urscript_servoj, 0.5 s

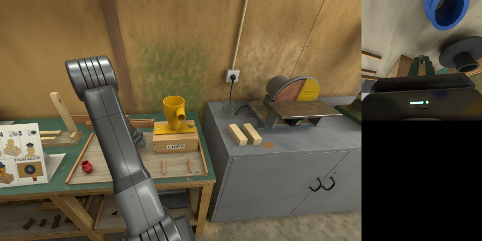R joints -15 50 96 -44 36 112, 598 0 67, 21 -37 -91, 87 49 0, 16. Torso joints 494. Base. Camera -85 -24 729, 76 -23 -61, -29 -96 0
servoj([-0.2578, 0.8659, 1.6759, -0.7696, 0.6258, 1.9518])
rq_move(218)
set_torso([0.494])
set_base([0.000, 0.000, 0.0000])

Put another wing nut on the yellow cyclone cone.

servoj([-0.1627, 0.7554, 1.4653, -0.5429, 0.9572, 1.8160])
rq_move(254)
set_base([0.000, 0.000, -0.0001])
